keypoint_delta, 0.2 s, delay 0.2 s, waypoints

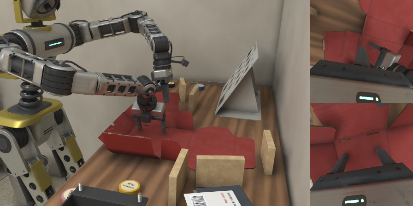R -11 498 1090, 11 91 40, 97 0 -25, 84. L 45 400 1137, 12 98 -14, -24 -11 -96, 0. Base. Camera 515, 0 34 94, 100 0 0

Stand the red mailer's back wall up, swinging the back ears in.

R499510502494502498503502497 L580512482520496496520496496 B500500500
